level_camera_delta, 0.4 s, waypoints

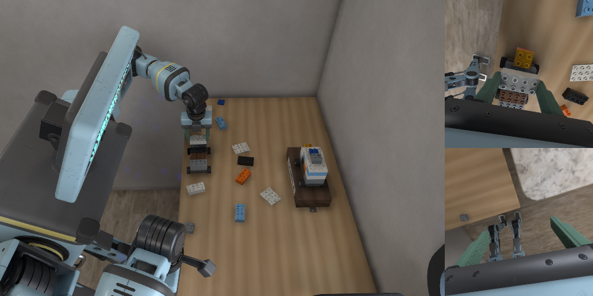R -107 771 295, 0 100 0, -6 0 -100, 110. L -93 971 931, 0 100 0, 100 0 5, 62. Base. Camera 1066, 0 74 67, 100 0 0

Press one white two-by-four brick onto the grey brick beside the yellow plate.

R500500500 L501511502500500500490 B500500500
